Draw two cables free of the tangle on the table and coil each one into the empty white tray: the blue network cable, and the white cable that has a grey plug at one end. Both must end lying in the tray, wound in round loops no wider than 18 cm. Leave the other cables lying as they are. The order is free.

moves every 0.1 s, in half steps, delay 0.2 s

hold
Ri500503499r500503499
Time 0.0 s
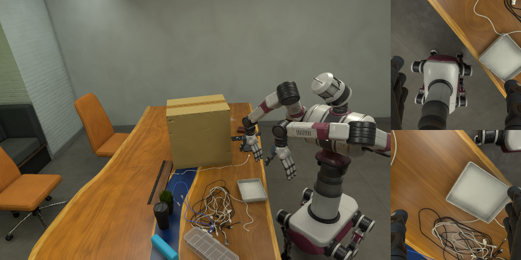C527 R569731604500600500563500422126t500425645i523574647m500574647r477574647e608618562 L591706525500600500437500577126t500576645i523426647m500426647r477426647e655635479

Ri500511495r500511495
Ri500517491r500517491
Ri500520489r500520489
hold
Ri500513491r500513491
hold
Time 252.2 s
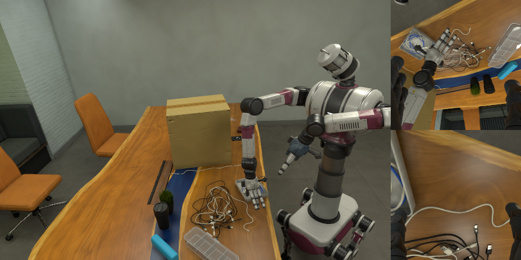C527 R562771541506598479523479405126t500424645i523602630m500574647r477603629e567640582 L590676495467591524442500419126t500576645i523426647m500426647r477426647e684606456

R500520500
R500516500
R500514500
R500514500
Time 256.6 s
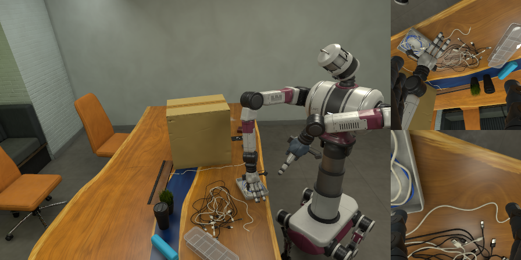C527 R564763550504598479522479405126t500424645i523602630m500574647r477603629e567630584 L590676495467591524442500419126t500576645i523426647m500426647r477426647e684606456

R501482512
hold
R500500500
hold
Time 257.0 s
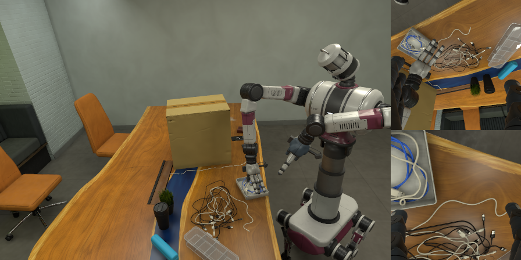C527 R565755555504598479522479405126t500424645i523602630m500574647r477603629e567621588 L590676495467591524442500419126t500576645i523426647m500426647r477426647e684606456

R502502504
R509506518
R518510539
R531516562
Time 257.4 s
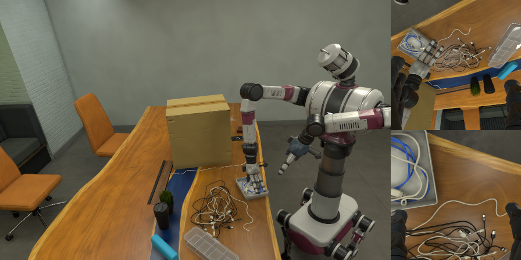C527 R566755556504598479522479405126t500424645i523602630m500574647r477603629e567621588 L590676495467591524442500419126t500576645i523426647m500426647r477426647e684606456

R540522580
R544526590
R544526590498500498500
R544526588
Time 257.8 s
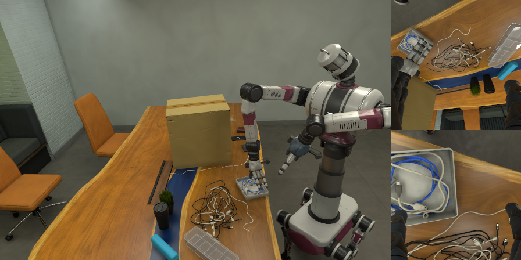C527 R573759570504598479522479405126t500424645i523602630m500574647r477603629e567622588 L590676495467591524442500419126t500576645i523426647m500426647r477426647e684606456

R540526580
R528530553e494542496
R513536527
R505536512
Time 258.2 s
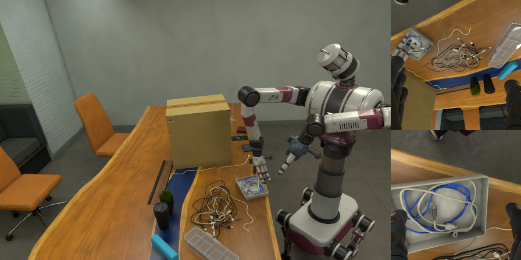C527 R582765587505597478522477405126t500424645i523602630m500574647r477603629e564629592 L590676495467591524442500419126t500576645i523426647m500426647r477426647e684606456

R504532510
R502526506
R502522502
R502520500
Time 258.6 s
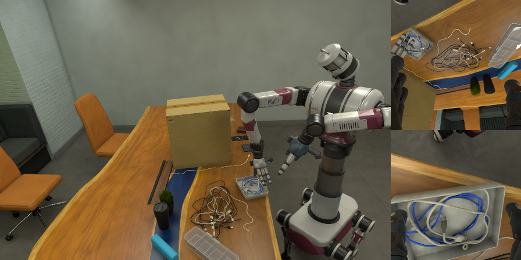C527 R583772590505597478522478405126t500424645i523602630m500574647r477603629e563638591 L590676495467591524442500419126t500576645i523426647m500426647r477426647e684606456

R500520498
R500518498
R500516498
R500510492
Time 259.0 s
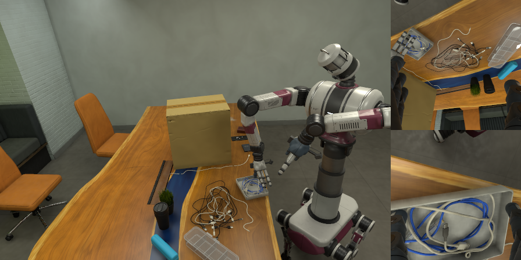C527 R584776590505597478522478405126t500424645i523602630m500574647r477603629e563642591 L590676495467591524442500419126t500576645i523426647m500426647r477426647e684606456

R501502486
R499500484
R499500484
R501500484
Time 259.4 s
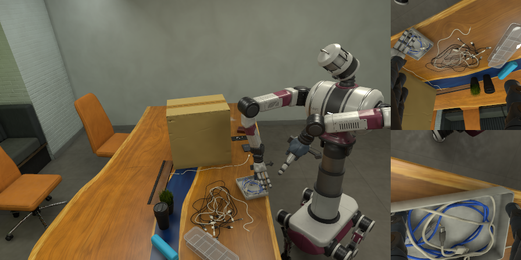C527 R584778588505597478522478405126t500424645i523602630m500574647r477603629e564644589 L590676495467591524442500419126t500576645i523426647m500426647r477426647e684606456

R501500484
R499500486
R498498490
R500496500
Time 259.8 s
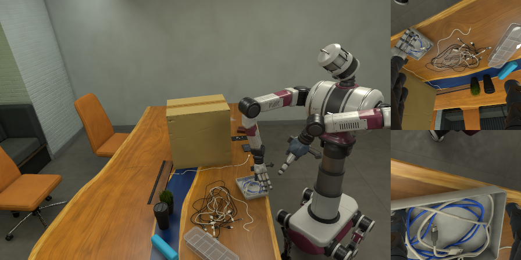C527 R584778585505598478522478405126t500424645i523602630m500574647r477603629e564644587 L590676495467591524442500419126t500576645i523426647m500426647r477426647e684606456

R501496512
R499490516
R497484516
R497476514
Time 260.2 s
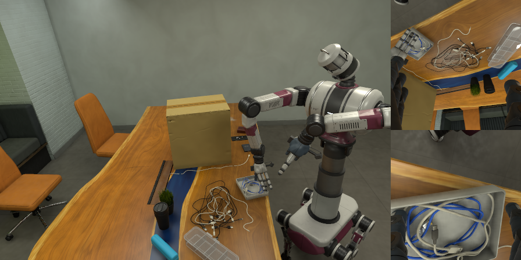C527 R584777586505598478522478405126t500424645i523602630m500574647r477603629e564643587 L590676495467591524442500419126t500576645i523426647m500426647r477426647e684606456

R498468510
R494456502
R488442493
R484430489
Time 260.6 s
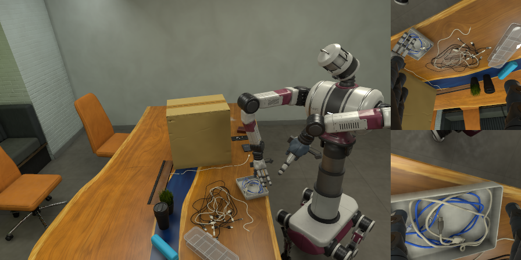C527 R583771588505597478522478405126t500424645i523602630m500574647r477603629e564639590 L590676495467591524442500419126t500576645i523426647m500426647r477426647e684606456

R483426485
R485438485
R488456489
R494476494
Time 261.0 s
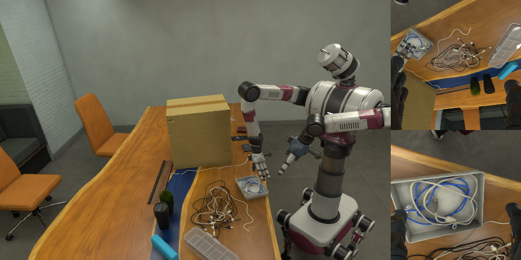C527 R580758586505597478522478405126t500424645i523602630m500574647r477603629e565623594 L590676495467591524442500419126t500576645i523426647m500426647r477426647e684606456

hold
hold
hold
R500482496
R500462492
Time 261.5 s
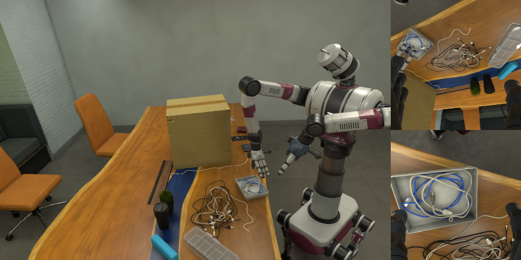C527 R579752585505597478522478405126t500424645i523602630m500574647r477603629e566616597 L590676495467591524442500419126t500576645i523426647m500426647r477426647e684606456

R501440486
R501424482
R501416480
R501418482
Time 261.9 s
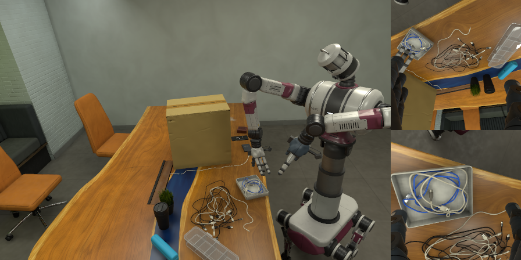C527 R579745583505597478522478405126t500424645i523602630m500574647r477603629e569609599 L590676495467591524442500419126t500576645i523426647m500426647r477426647e684606456

R501434484
R501452488
R500476494
R500492498
